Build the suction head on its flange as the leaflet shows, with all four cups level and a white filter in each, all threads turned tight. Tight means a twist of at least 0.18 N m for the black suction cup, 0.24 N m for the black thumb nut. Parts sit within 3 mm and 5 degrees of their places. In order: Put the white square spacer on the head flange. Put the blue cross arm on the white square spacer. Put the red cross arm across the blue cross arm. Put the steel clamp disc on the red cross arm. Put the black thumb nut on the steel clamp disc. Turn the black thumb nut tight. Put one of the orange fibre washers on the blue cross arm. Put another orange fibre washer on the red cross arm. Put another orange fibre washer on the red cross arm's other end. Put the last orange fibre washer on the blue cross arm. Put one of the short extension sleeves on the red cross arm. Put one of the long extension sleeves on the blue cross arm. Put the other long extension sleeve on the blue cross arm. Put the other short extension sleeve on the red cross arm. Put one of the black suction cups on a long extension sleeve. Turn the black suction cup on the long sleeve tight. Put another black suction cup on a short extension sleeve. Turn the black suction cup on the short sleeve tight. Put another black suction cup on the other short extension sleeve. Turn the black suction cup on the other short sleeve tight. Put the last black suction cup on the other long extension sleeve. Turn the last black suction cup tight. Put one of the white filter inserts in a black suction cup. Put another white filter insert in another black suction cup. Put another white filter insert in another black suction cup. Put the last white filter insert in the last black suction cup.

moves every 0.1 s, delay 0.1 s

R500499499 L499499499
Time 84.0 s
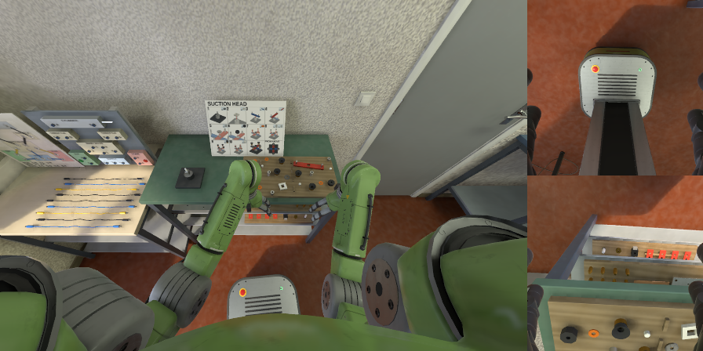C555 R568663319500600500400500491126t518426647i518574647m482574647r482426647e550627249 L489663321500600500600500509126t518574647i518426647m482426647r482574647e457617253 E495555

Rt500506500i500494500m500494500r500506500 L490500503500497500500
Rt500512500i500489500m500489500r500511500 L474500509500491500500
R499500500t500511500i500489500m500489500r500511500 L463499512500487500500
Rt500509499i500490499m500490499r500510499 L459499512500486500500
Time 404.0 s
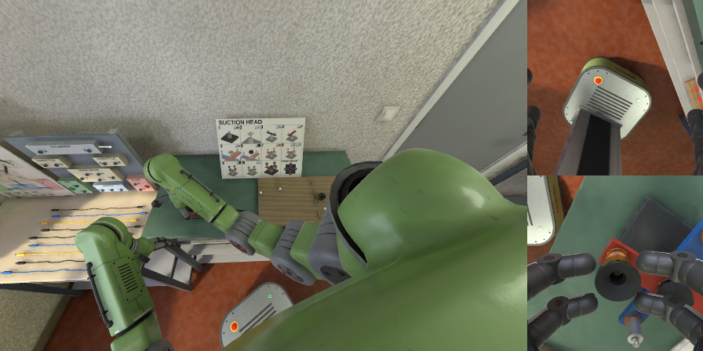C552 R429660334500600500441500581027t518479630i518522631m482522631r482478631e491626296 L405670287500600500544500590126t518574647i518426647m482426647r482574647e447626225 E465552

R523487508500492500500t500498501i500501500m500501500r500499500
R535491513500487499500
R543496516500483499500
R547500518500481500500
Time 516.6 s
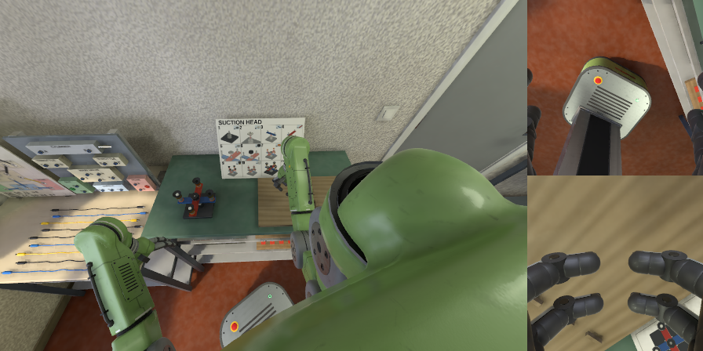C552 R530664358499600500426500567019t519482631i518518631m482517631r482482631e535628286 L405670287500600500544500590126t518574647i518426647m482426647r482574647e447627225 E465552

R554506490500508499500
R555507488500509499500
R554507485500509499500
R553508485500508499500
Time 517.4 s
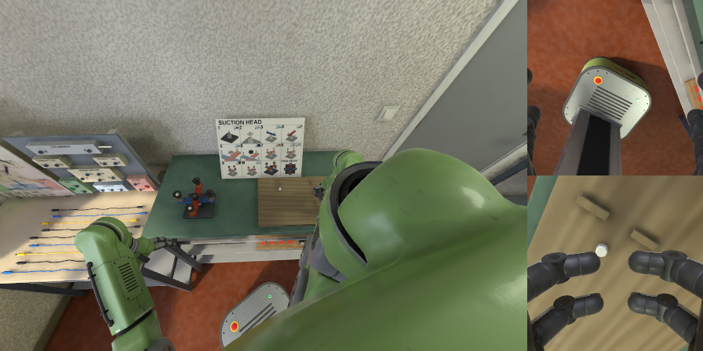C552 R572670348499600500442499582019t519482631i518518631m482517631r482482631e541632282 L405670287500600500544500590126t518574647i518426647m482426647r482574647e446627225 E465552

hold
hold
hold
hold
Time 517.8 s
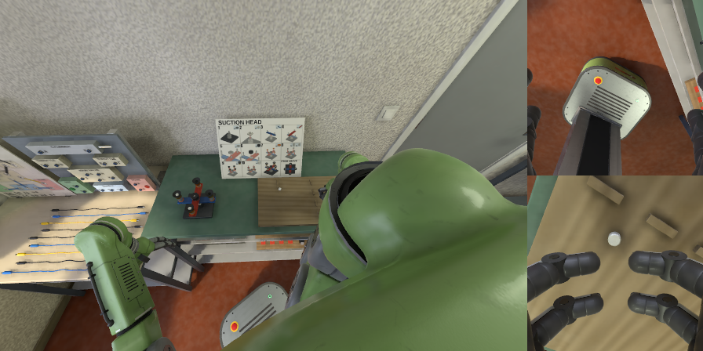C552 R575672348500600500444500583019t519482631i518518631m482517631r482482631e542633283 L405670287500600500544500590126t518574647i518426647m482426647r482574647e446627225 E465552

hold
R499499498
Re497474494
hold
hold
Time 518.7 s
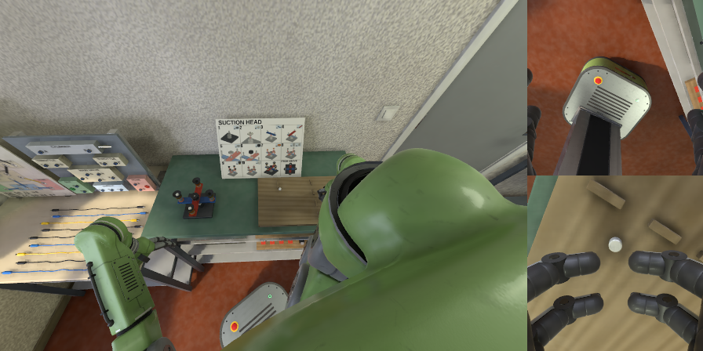C552 R575675347500600500443500583019t519482631i518518631m482517631r482482631e541634282 L405670287500600500544500590126t518574647i518426647m482426647r482574647e446627225 E465552

R500512499
R501511499
R500509499
R500506499
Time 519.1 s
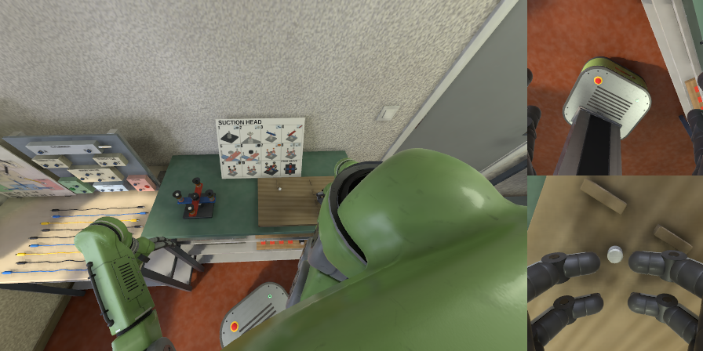C552 R575680347500600500443500582019t519482631i518518631m482517631r482482631e541637281 L405670287500600500544500590126t518574647i518426647m482426647r482574647e446627225 E465552

R500503499
hold
hold
Rt500504500i500497500m500497500r500503500
Rt500506500i500494500m500495500r500505500
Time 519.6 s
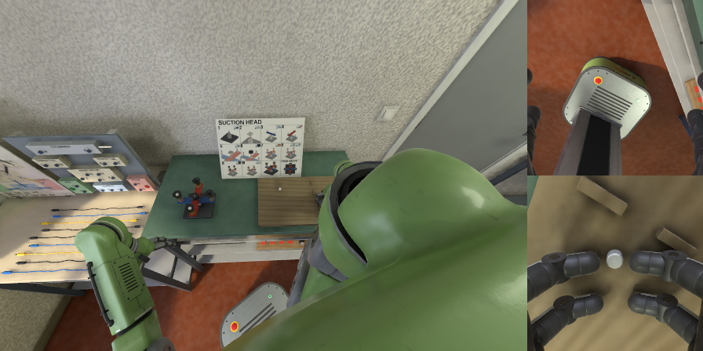C552 R575682348500600500444500583019t519482631i518518631m482517631r482482631e541638281 L405670287500600500544500590126t518574647i518426647m482426647r482574647e446627225 E465552

Rm500495500r500505500
Rt500504500i500494500m500495500r500505500
Rt500503500i500494500m500495500r500505500
Rt500498499i500500499m500495500r500505500
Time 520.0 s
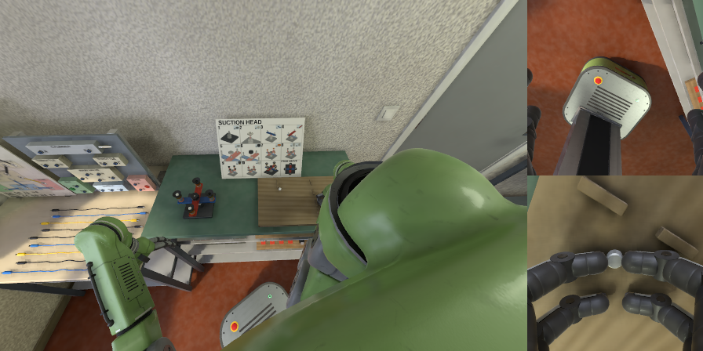C552 R575682348500600500444500583008t519488631i518512631m482512631r482488631e541638281 L405670287500600500544500590126t518574647i518426647m482426647r482574647e446627225 E465552

Rm500495500r500505500
Rm500495500r500505500
Rt500503499i500495498m500498498r500502498
Rt500506498i500492497m500496496r500504496
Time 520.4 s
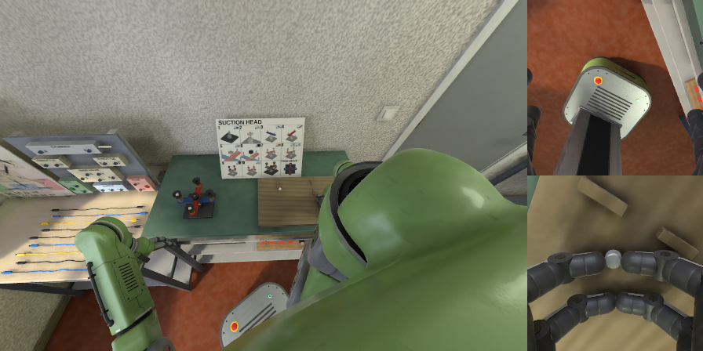C552 R575682348500600500444500583010t519486630i518512631m482507631r482493631e541638281 L405670287500600500544500590126t518574647i518426647m482426647r482574647e446627225 E465552

Rt500501500i500500501m500497499r500503499
Rt500502499i500498499m500496499r500504499
Rt500503498i500495497m500494497r500506497
Rm500494497r500506497
Rt500504498i500494497m500493496r500507496
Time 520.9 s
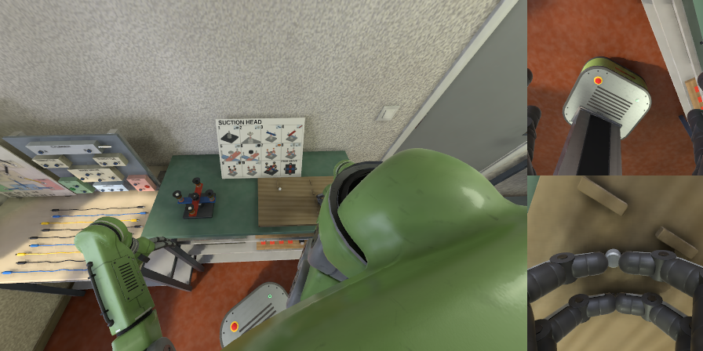C552 R575682348500600500444500583007t519488630i518511630m482506630r482494630e541638281 L405670287500600500544500590126t518574647i518426647m482426647r482574647e446627225 E465552

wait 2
R500497499
R500493499
R499488499
R495484499
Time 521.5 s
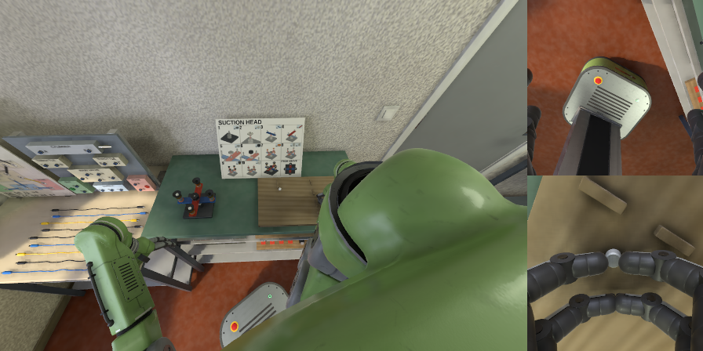C552 R575680348500600500444500583007t519488630i518511630m482506630r482494630e541637281 L405670287500600500544500590126t518574647i518426647m482426647r482574647e446627225 E465552

R482480502
R467478504
R456480506
R451484507
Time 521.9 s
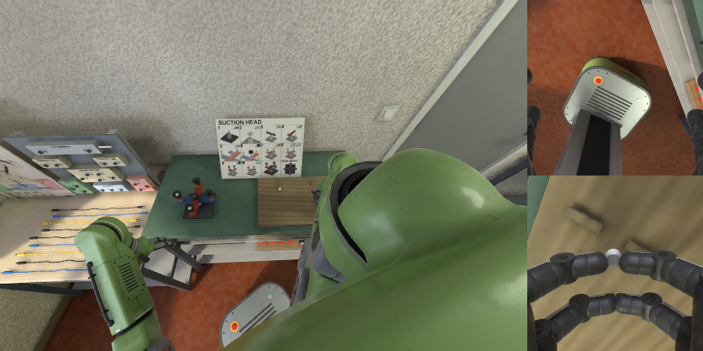C552 R566672349500600500444500583007t519488630i518511630m482506630r482494630e540635281 L405670287500600500544500590126t518574647i518426647m482426647r482574647e446627225 E465552

R448488508
R447490508500501501500
R446491508
R447491507
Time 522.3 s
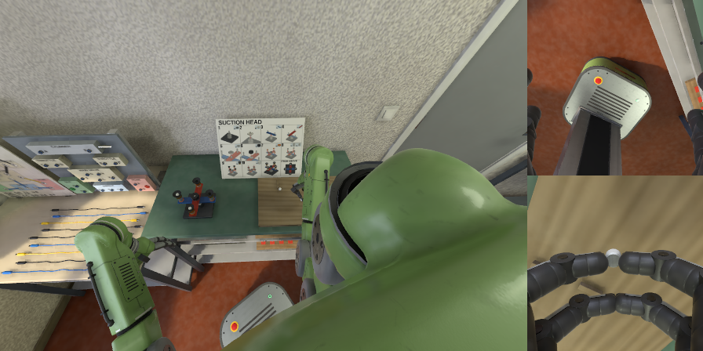C552 R544667353501600500444500583007t519488630i518511630m482506630r482494630e537632280 L405670287500600500544500590126t518574647i518426647m482426647r482574647e447627225 E465552

R447492508
R446492508
R446492508
R446492508
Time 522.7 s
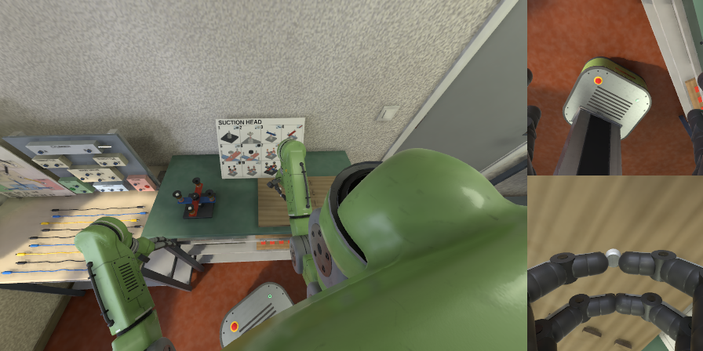C552 R522664356501600500444500583007t519488630i518511630m482506630r482494630e534630284 L405670287500600500544500590126t518574647i518426647m482426647r482574647e447627225 E465552

R447492508500501501500
R447492508
R447492508
R446491508
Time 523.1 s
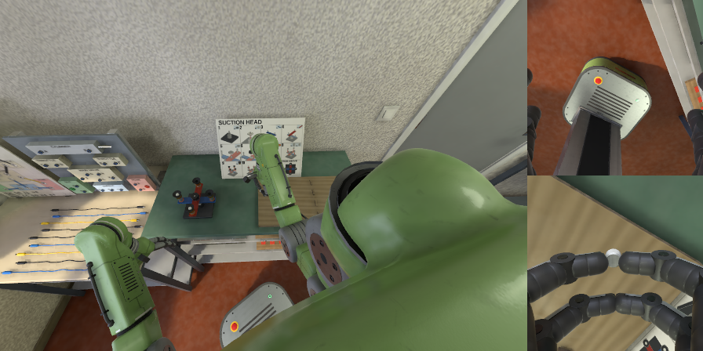C552 R500661359501600500445501584007t519488630i518511630m482506630r482494630e527627292 L405670287500600500544500590126t518574647i518426647m482426647r482574647e447627225 E465552

R446491508
R447491508
R447492508
R446492508
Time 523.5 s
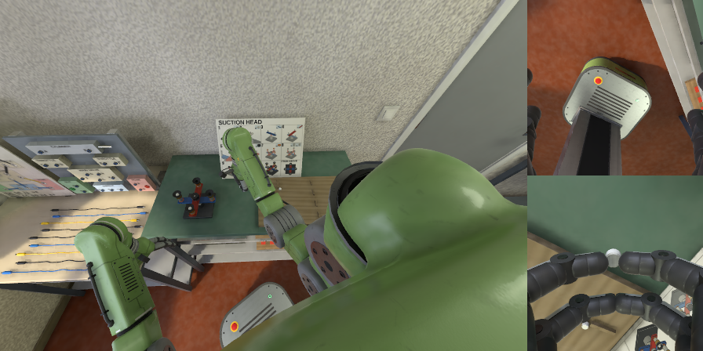C552 R478658363501600500445501584007t519488630i518511630m482506630r482494630e517623301 L405670287500600500544500590126t518574647i518426647m482426647r482574647e447627225 E465552

R446491508
R447491508
R447492508
R446493508
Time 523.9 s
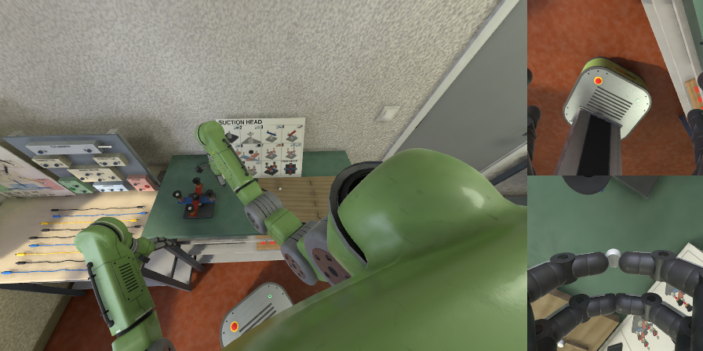C552 R456655366501600499445501584007t519488630i518511630m482506630r482494630e503620310 L405670287500600500544500590126t518574647i518426647m482426647r482574647e447627225 E465552

R448495508501501501500
R451498507
R463502506
R476505504
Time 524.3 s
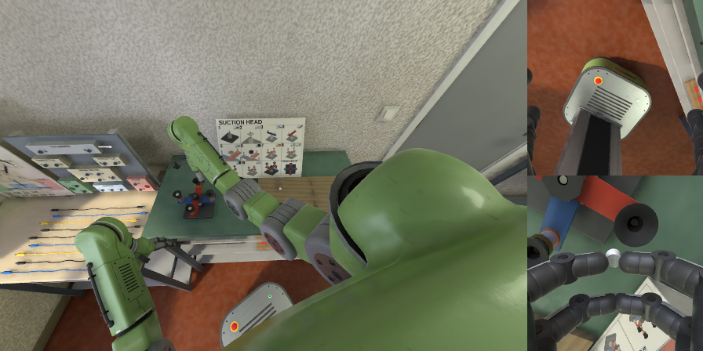C552 R435655369502600499446502584007t519488630i518511630m482506630r482494630e489612317 L405670287500600500544500590126t518574647i518426647m482426647r482574647e447627225 E465552

R490504501
R498500500
hold
hold
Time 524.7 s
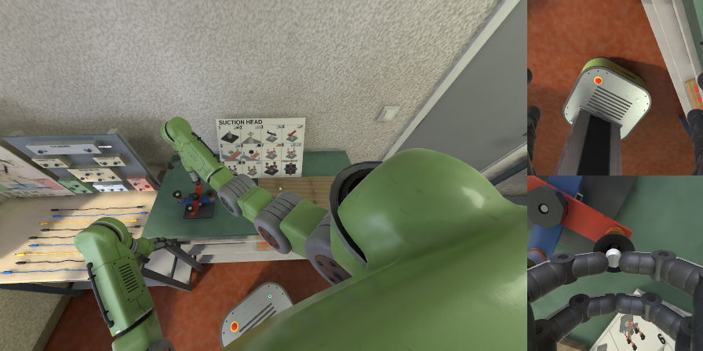C552 R430656370501600500446500584007t519488630i518511630m482506630r482494630e485609318 L405670287500600500544500590126t518574647i518426647m482426647r482574647e447627225 E465552

R501500500500500501500
R501500500
R501501500
R502503500
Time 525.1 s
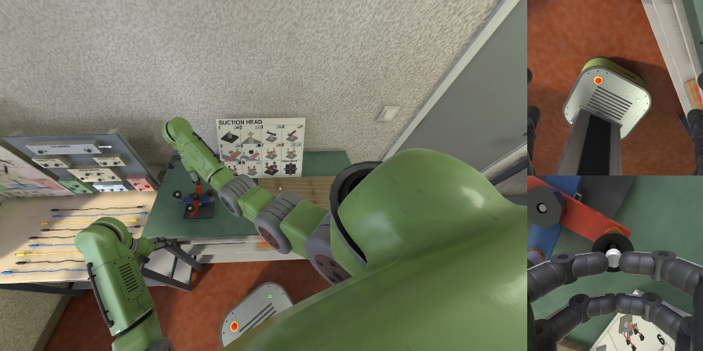C552 R430656370500600500446500584007t519488630i518511630m482506630r482494630e485610318 L405670287500600500544500590126t518574647i518426647m482426647r482574647e447627225 E465552

R502504500
R502504499
R501504499
R501503499
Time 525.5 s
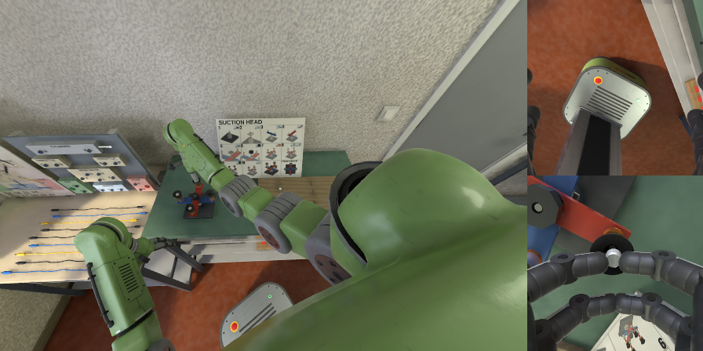C552 R431658371500600500446500584007t519488630i518511630m482506630r482494630e485610318 L405670287500600500544500590126t518574647i518426647m482426647r482574647e447627225 E465552

R501502499
hold
hold
hold
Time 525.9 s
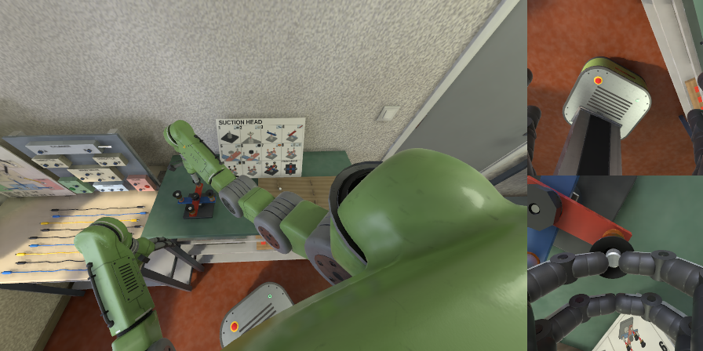C552 R431659371500600500446500584007t519488630i518511630m482506630r482494630e486611318 L405670287500600500544500590126t518574647i518426647m482426647r482574647e447627225 E465552

hold
hold
R502499499
hold
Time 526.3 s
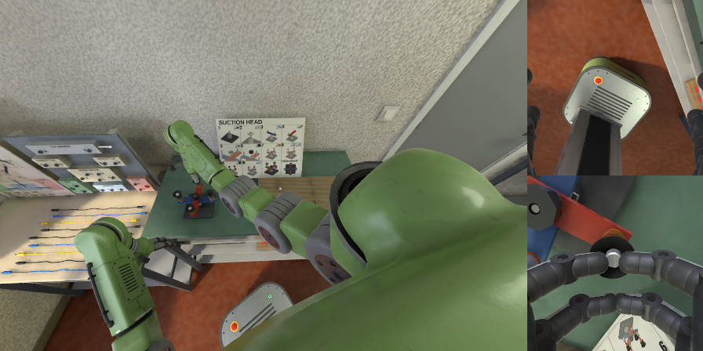C552 R430659371500600500446500584007t519488630i518511630m482506630r482494630e486611318 L405670287500600500544500590126t518574647i518426647m482426647r482574647e447627225 E465552

hold
hold
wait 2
R501498499
hold
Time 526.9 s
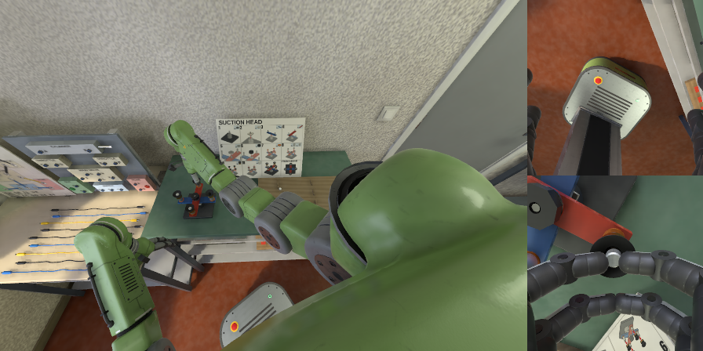C552 R431659371500600500446500584007t519488630i518511630m482506630r482494630e486611318 L405670287500600500544500590126t518574647i518426647m482426647r482574647e447627225 E465552

hold
hold
hold
R501500499
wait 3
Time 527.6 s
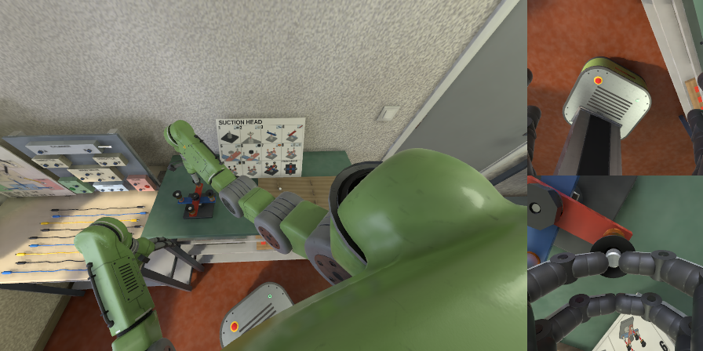C552 R431659371500600500446500584007t519488630i518511630m482506630r482494630e486611318 L405670287500600500544500590126t518574647i518426647m482426647r482574647e447627225 E465552

R501498499
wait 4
R501500499
hold
hold
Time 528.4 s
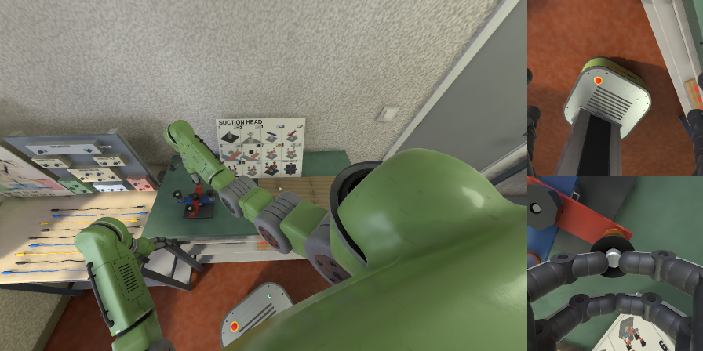C552 R431659371500600500446500584007t519488630i518511630m482506630r482494630e486611318 L405670287500600500544500590126t518574647i518426647m482426647r482574647e447627225 E465552

hold
Rt500502499i500497498m500497498r500503498
Rt500499500i500499500m500499500r500501500
Ri500501500m500501500r500499500
Rt500498500i500502500m500502500r500498500
Rt500496500i500505500m500506499r500494499
